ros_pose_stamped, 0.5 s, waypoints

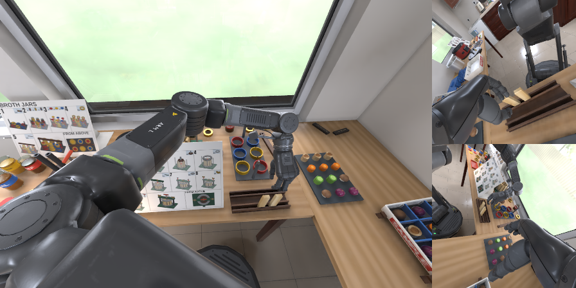R 448 -401 385, 0 0 -100, 17 99 0, 96, tips 15 -12 123, 21 106 124, 4 106 125, -13 107 122, -28 104 102. L 410 -30 161, -1 1 -100, 82 58 -1, 24, tips 15 -27 125, 24 -66 126, 7 -66 125, -10 -40 66, -21 -39 60. Base. Head 27 48. Camera 64 33 684, 59 31 -75, 46 -89 0
right_pose: {position: {x: 0.4477, y: -0.4005, z: 0.3846}, orientation: {x: 0.085, y: 0.996, z: 0.000, w: 0.000}}
right_gripper: {position: 0.0960}
right_thumb: {thumb_x: 0.0150, thumb_y: -0.0120, thumb_z: 0.1231}
right_index: {index_x: 0.0211, index_y: 0.1056, index_z: 0.1242}
right_middle: {middle_x: 0.0040, middle_y: 0.1063, middle_z: 0.1253}
right_ring: {ring_x: -0.0125, ring_y: 0.1067, ring_z: 0.1216}
right_little: {little_x: -0.0281, little_y: 0.1044, little_z: 0.1022}
left_pose: {position: {x: 0.4103, y: -0.0303, z: 0.1605}, orientation: {x: -0.459, y: -0.888, z: 0.000, w: 0.007}}
left_gripper: {position: 0.0239}
left_thumb: {thumb_x: 0.0148, thumb_y: -0.0273, thumb_z: 0.1246}
left_index: {index_x: 0.0238, index_y: -0.0659, index_z: 0.1260}
left_middle: {middle_x: 0.0067, middle_y: -0.0664, middle_z: 0.1254}
left_ring: {ring_x: -0.0102, ring_y: -0.0404, ring_z: 0.0661}
left_little: {little_x: -0.0215, little_y: -0.0392, little_z: 0.0597}
base: {forward: 0.0000, left: 0.0000, turn_left: 0.000}
head: {pan: 0.474, tilt: 0.839}

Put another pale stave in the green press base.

right_pose: {position: {x: 0.4477, y: -0.4001, z: 0.3845}, orientation: {x: 0.085, y: 0.996, z: 0.000, w: 0.000}}
left_pose: {position: {x: 0.3897, y: -0.0678, z: 0.1404}, orientation: {x: -0.487, y: -0.874, z: 0.000, w: 0.001}}
left_thumb: {thumb_x: 0.0146, thumb_y: -0.0275, thumb_z: 0.1246}
left_index: {index_x: 0.0238, index_y: -0.0662, index_z: 0.1260}
left_middle: {middle_x: 0.0067, middle_y: -0.0665, middle_z: 0.1254}
left_ring: {ring_x: -0.0102, ring_y: -0.0404, ring_z: 0.0662}
left_little: {little_x: -0.0212, little_y: -0.0394, little_z: 0.0597}
base: {forward: 0.0001, left: -0.0002, turn_left: 0.000}
